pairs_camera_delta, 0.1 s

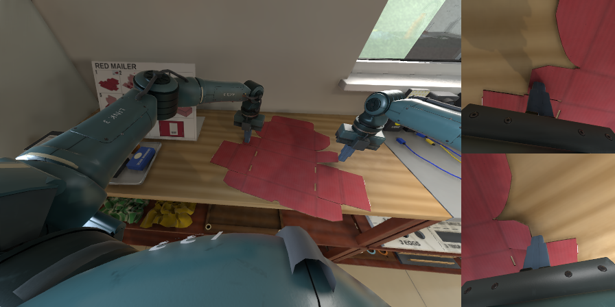R 402 14 552, 0 70 72, 93 26 -26, 0. L 72 -61 663, 0 69 72, 93 27 -26, 0. Base. Head 21 46. Camera 447, 0 -70 -72

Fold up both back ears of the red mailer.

R: position x=-24 y=-21 z=-7 rotation rx=+0.5 ry=-1.1 rz=+1.0 | L: position x=+0 y=+4 z=+4 rotation rx=-0.2 ry=+0.2 rz=+0.0 | base forward=+0 left=+0 turn_left=+0.0
